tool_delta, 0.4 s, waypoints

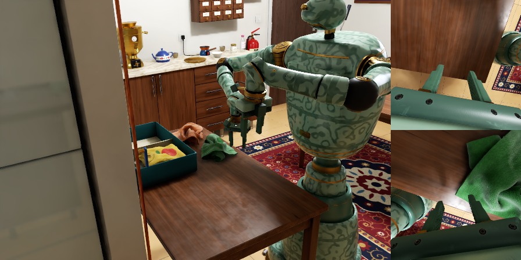R 165 684 1443, 1 100 0, -90 1 44, 50. L 165 450 1044, -5 99 11, 89 -1 46, 51. Base. Camera 1520, -2 38 92, 100 5 0

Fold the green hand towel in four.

R503508540 L500500500 B500500500
